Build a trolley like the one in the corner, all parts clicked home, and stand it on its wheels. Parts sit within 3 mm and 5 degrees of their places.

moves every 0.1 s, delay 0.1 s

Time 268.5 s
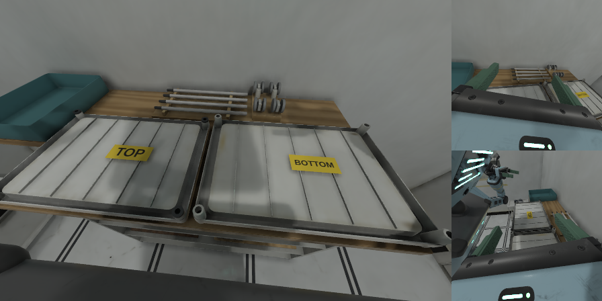C550 R549503295403522513509483598110e621561263 L412502296539516591592501461110e364566251 E505550

hold
R500498500 L500498500
R500493499e502492497 L500493499e496493492
R500486499e503484495 L500486499e495486488
R500481498501500500500e503478494 L500481498e496480488
R500477499e502475495 L500477499501500500500e495476489
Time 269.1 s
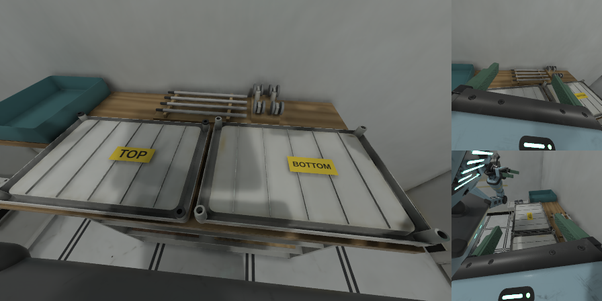C550 R549502295403522513509482598110e622561263 L412502297539516591592501461110e363566250 E505550

R500472500e501471498 L500472500e493470488
R500472500e501472499 L500473500e494470490
R500478500e500477498 L500478499e497477494
R500481500e500480497 L500481500e499481495
R500481500e500479497 L500480500e499480495
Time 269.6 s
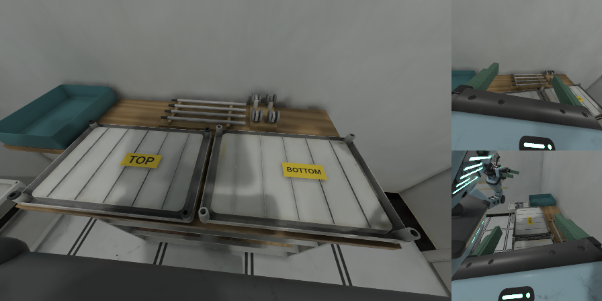C550 R549500298403522513509482598110e623558265 L412500300539515591592501461110e360563247 E505550

R500479500e500477497 L500479500e499478495
R500479500e500477496 L500479500e499479495
R500478500e500476496 L500478500e499478495
R500478500e500476496 L500478500e499478495
R500479500e500477495 L500479500e500479495
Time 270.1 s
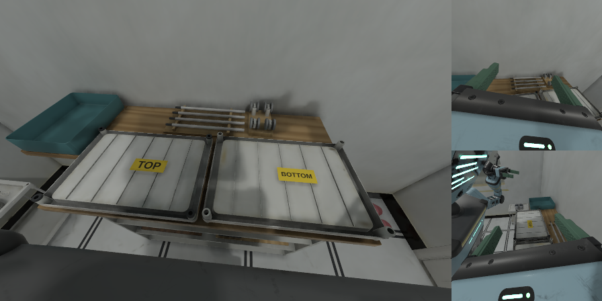C550 R550500302403522513509482598110e623559267 L413501303539515591592501461110e360564248 E505550

R500479500e500476495 L500478500e500478494
R500480500e500476494 L500479500e500479494
R500485501e500480492 L500485501e502485495
R500493502e500487492 L500493502499500500500e503492496
R500499503499500500500e500494495 L500498503e501497496
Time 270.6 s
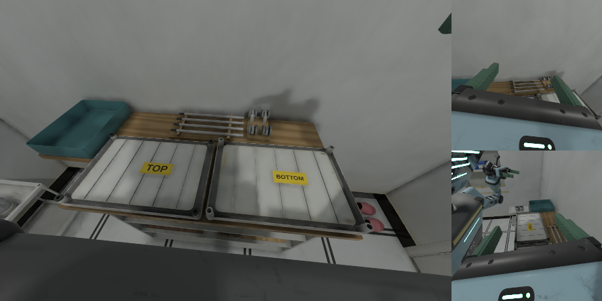C550 R550504308403522513509482598110e624560269 L413504309539515591592501461110e360566251 E505550

L500501502
hold
hold
hold
hold
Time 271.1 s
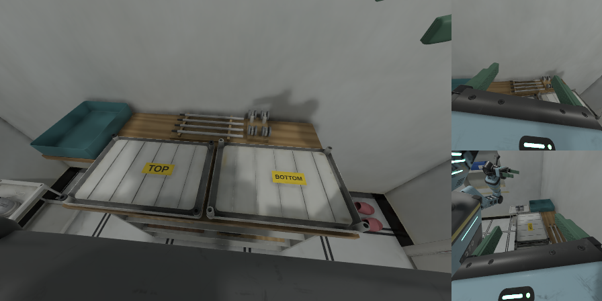C550 R550506309403522513509483598110e624560269 L413506311539516591592501461110e361567251 E505550

B500502501
B501507502
B502512504
B503516506
B503520508
B504524509
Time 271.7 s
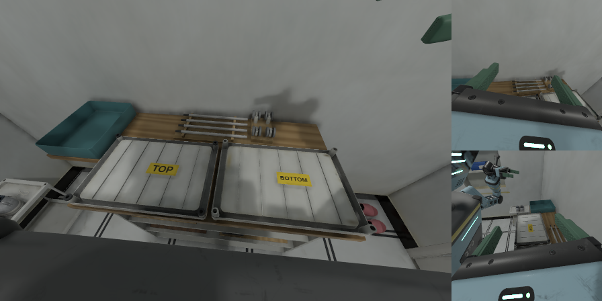C550 R550506309403522513509483598110e624560269 L413506311538516591592501461110e361567251 E505550

B504528510
B505531511
B505534512
B505535512
B506536513
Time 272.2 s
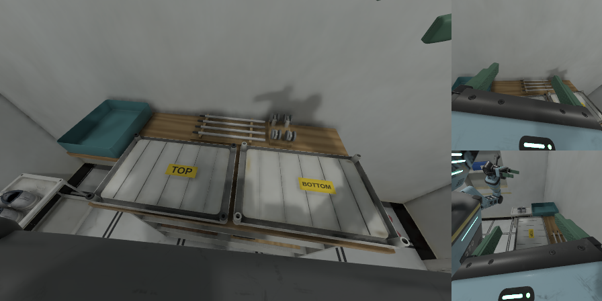C550 R550506309403522513509483598110e624560269 L413506311538516591592501461110e361567251 E505550

B506537514
B506538514
B505537513
B505536513
B505533512
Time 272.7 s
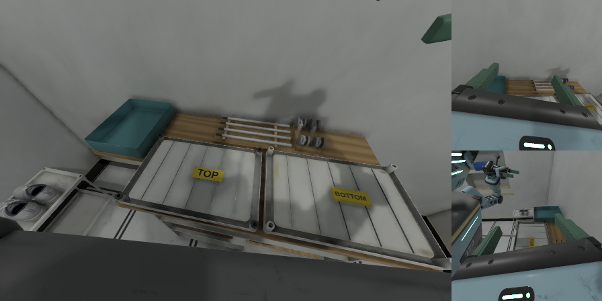C550 R550506309403522513509483598110e624560268 L413506311539516591592501461110e361567250 E505550

B505532511
B505529510
B504525509
B503521508
B502518507
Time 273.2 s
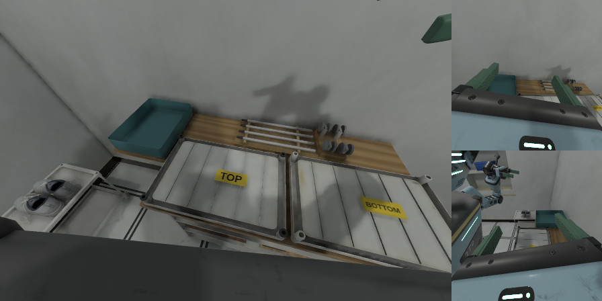C550 R550506309403522513509483598110e624560268 L413506311539516591592501461110e361567250 E505550

B502513505
R501500500 B502509503
hold
hold
hold
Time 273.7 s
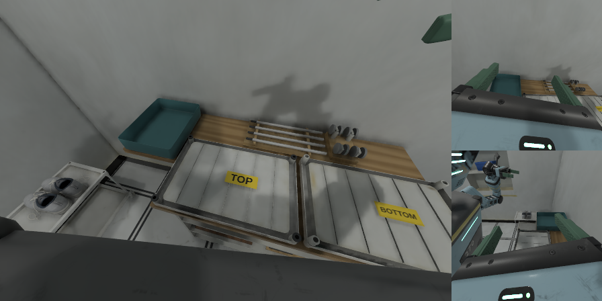C550 R550506309403522513509483598110e624560268 L413506311539516591592501461110e361567250 E505550

hold
hold
hold
hold
hold
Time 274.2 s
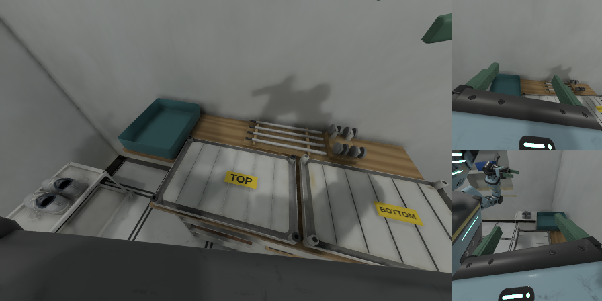C550 R550506309403522513509483598110e624560269 L413506311539516591592501461110e361567251 E505550

E494501
E473504
E442509
E415514
E406515
E418513
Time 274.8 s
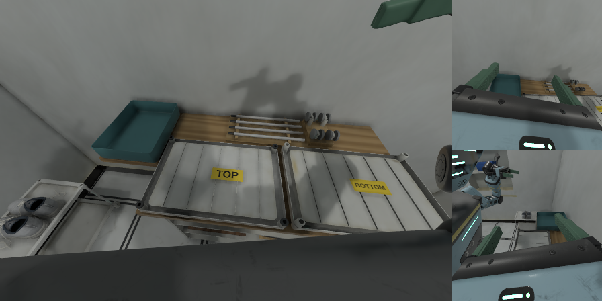C552 R534505318403522494490483598110e614559292 L399505293520516597598501479110e359566224 E494552

E447508
hold
hold
hold
hold
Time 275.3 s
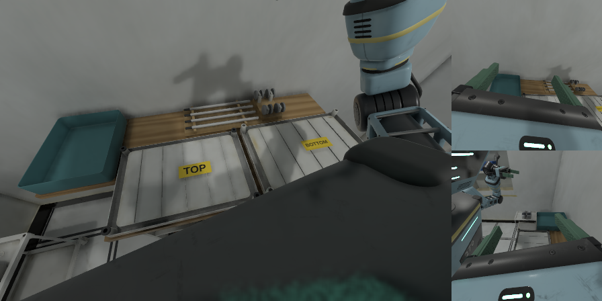C555 R507504325408522466462483591110e591558323 L385504262492516598600501508110e367565185 E477554

hold
hold
R503508505501507498500 L496501498500503504489
R506518511502514497492 L492501496499505508466
R513532520504520497500 L488498496498506510500
R519544528507524497486 L487495496498506511463
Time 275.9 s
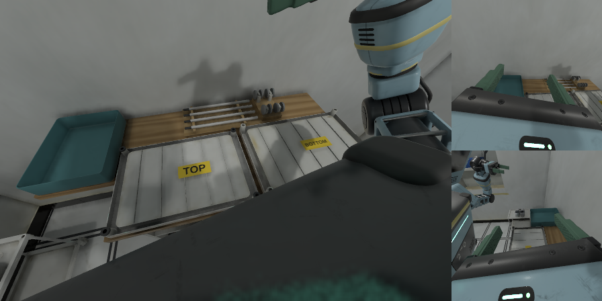C555 R509509328405525480475482595102e596559321 L383504261495516599600509504083e368567185 E477554

R523550533507525498500 L487490497497506512500
R523549534505523499494e551505455 L488486499495505513467
R522545533503521499500e547491456 L491484502494504513500
R521542531502520499500e534492463 L494483504494503512500
R521542533501519500494e519506472 L496483505494503512500
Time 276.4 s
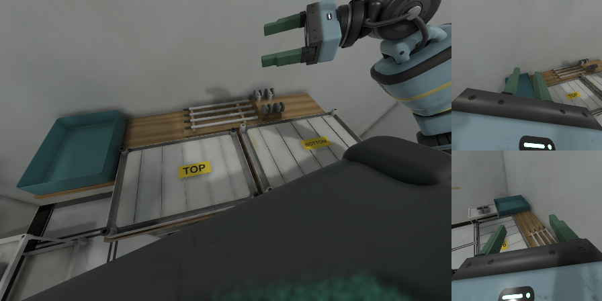C555 R520535346407528524516473595089e622564300 L377498260500524597595531492029e366558181 E477554

R522546537498520501500e511515477 L498485505493502511500
R524548540496521501494e506515482 L499488503494501508500
R525546540495521501500e501514488 L500494501498501504500
R524546542493521500494e497516494 L500499501500501501497
R523546544491521500500e491519501 L499501501500500500497
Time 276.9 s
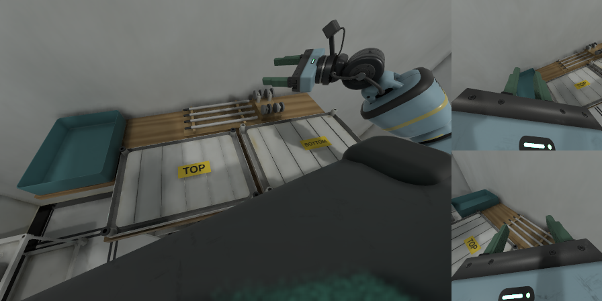C555 R532559367421528555550478584071e628570288 L376492262499533594589543486028e367538168 E477554

R524544544489521500493
R524544544486520499500
R523542545484520498493
R522542545482520497500
R521541545481520496495
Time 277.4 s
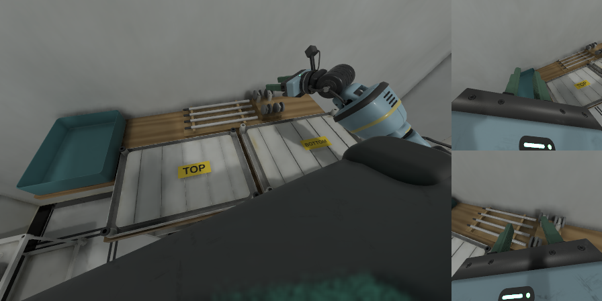C555 R544582391446545571578494562057e620579293 L376492262499533594589543486026e368537168 E477554

R520539545479520495500
R518536542479519494500
R515532538479519492500
R510528531482516492500
R503522523488512494500
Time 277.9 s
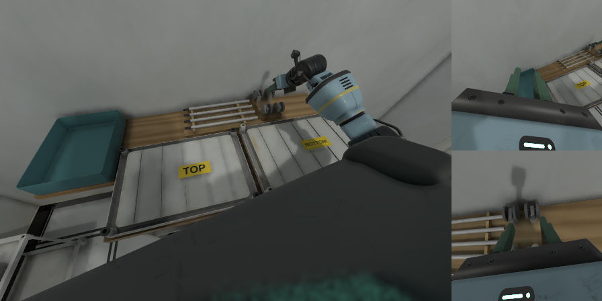C555 R555602414478575562595502531052e599581310 L376492262499533594589543486026e368537168 E477554

R500516515494507496500
R499507507498503498500
hold
hold
hold
hold
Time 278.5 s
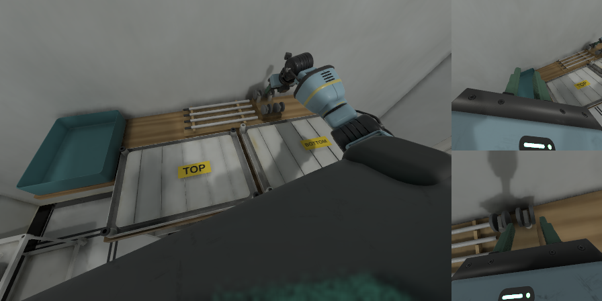C555 R555608420487581557597500523052e588578317 L376492262499533594589543486026e368538168 E477554

R498510508
R496519516
R495523518
R496520516
R497512509
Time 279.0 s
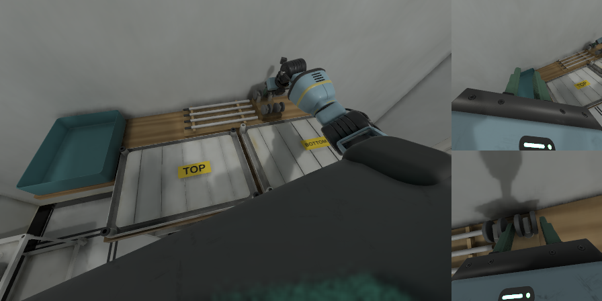C555 R554616426487581557597500523052e582577320 L376492262499533594589543486026e368537168 E477554

R499504503500501501460
R500501500500501501460
R500500500500500500460
R500500500500500500490
R500500500500500500490
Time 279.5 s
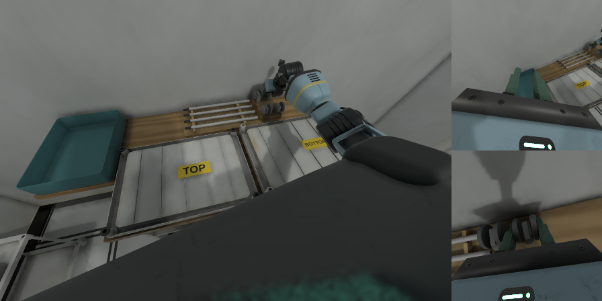C555 R553618428487581557598501522038e578576321 L376492262499533594589543486026e368537168 E477554

R500500500500500500490
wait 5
R500490501
R502479499500501501500
R508468493499504504500
R518466485498508508500
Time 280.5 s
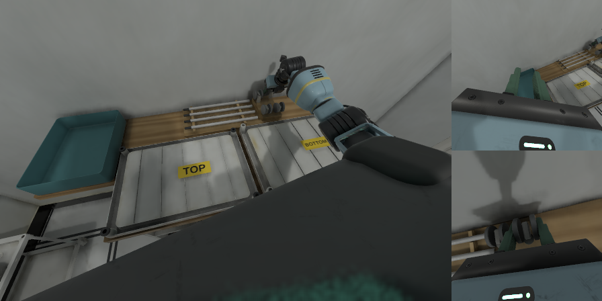C555 R554612427486581557598502521038e579575321 L376492262499533594589543486026e368537168 E477554

R530469478497511511500
R539476474496511513500e538504482
R546481473495511511500e538503480
R549485475496511508500
R552489477497510504500
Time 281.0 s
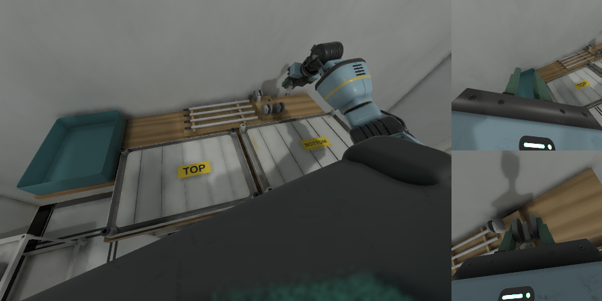C555 R573597415482581555598521501038e598575314 L376492262499533594589543486026e368538168 E477554

R555489480497509501500
R556493482498509498500
R557495484499509496500
R558497487500508493500
R560499489501508490500e521490482
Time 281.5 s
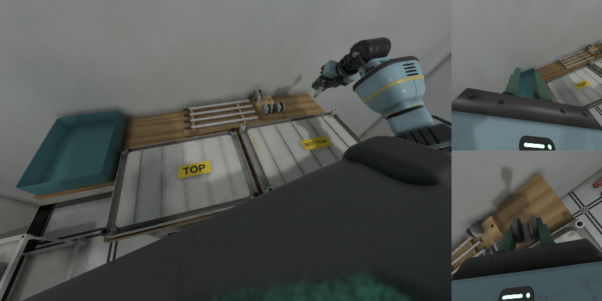C555 R603593405493583555597520483038e616571303 L376492262499533594589543486026e368537168 E477554

R559504492503508488500e517494483
R555509494503508486500
R538514497503507489500
R520516499502505494500
R507511499
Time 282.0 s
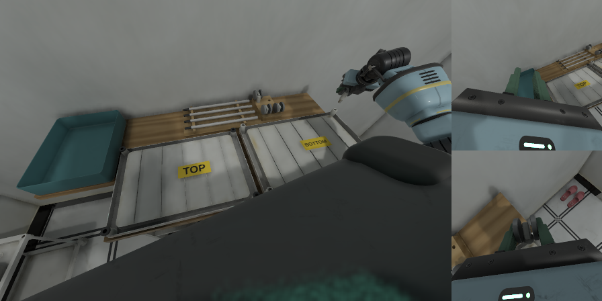C555 R629597402517579558596501470038e625568295 L376492262499533594589543486026e368538168 E477554

R501504500
R500500500
hold
hold
hold
R499505500501500499500
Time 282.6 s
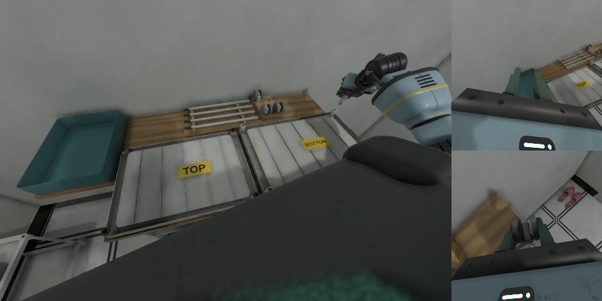C555 R631599402518579558595501469038e625569294 L376492262499533594589543486026e368538168 E477554

R498510500502500499500
R498513500
R499511500501500500500
R500511500
R500512500
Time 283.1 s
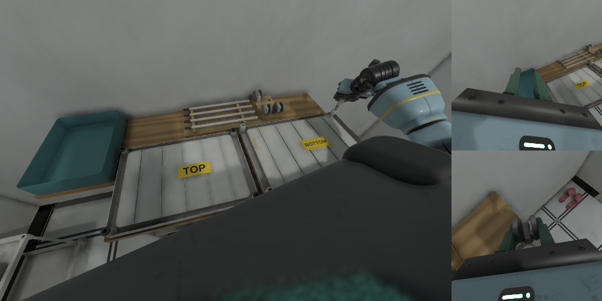C555 R630605402519578560595500469038e625571293 L376492262499533594589543486026e368538168 E477554

R500514500
R500516500
R500522500
R500519500
R500518499
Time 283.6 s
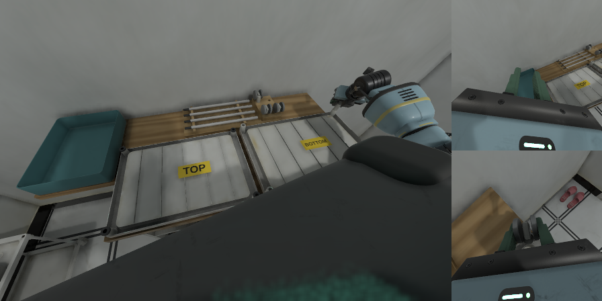C555 R630611403519577561595501469038e624573293 L376492262499533594589543486026e368538168 E477554

hold
hold
hold
R500509500
R500503500500500500514
R499501500
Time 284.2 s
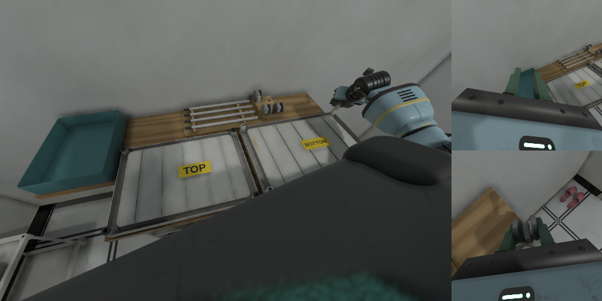C555 R630611403519577561595501469038e624574293 L376492262499533594589543486026e368538169 E477554

R500498501
hold
R500497500
R499490497
R498480493
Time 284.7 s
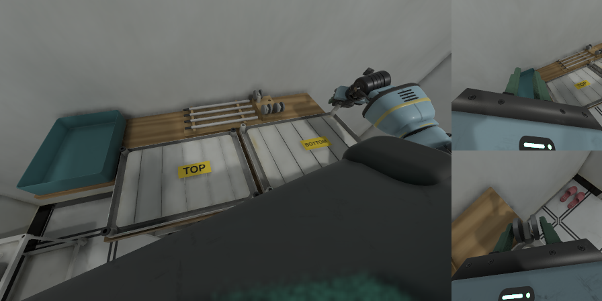C555 R630611402519577561595501469052e624573292 L376492262499533594589543486026e368538168 E477554

R497472490
R494470490e509488494
R479477496499497503500
R461486504497493507500
R448494511497492508500
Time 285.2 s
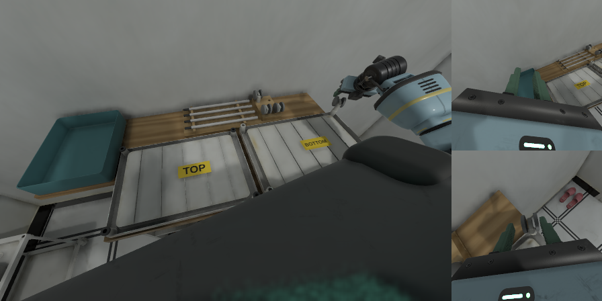C555 R625598399516578561596502471052e628568290 L376492262499533594589543486026e368538168 E477554

R441499514498492508500
R439502514498492507500
R439502514499492506500
R440502513499492504500
R440503513499492503500
